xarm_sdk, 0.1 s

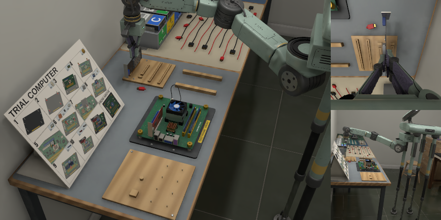R 860 -100 111, 0 -1 -100, 100 -1 0, 1. Base. Camera 302 1089 936, 26 -71 -65, -94 -33 -1
arm.set_servo_cartesian([860.3, -99.9, 110.7, 179.9, 0.5, 89.5])
arm.set_gripper_position(4)
base.move(0.0, 0.0, 0.0)

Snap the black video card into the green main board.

arm.set_servo_cartesian([828.7, -55.9, 111.7, 180.1, 0.1, 89.5])
arm.set_gripper_position(0)
base.move(0.0, -0.1, 0.0)
